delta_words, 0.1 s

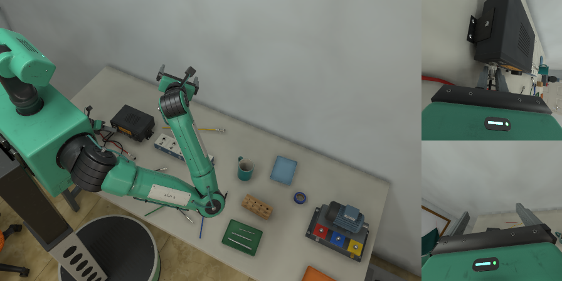R -91 870 918, 1 31 95, 93 34 -12, 110. L -497 1542 1186, 75 62 21, 65 -67 -35, 17. Base. Camera 2388, 2 81 59, 100 -2 0

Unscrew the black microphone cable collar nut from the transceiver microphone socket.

R right 1 near 1 tipaway 0 L left 1 down 1 near 1 tipnear 7 ccw 1 tipright 13 close 7 B500500500
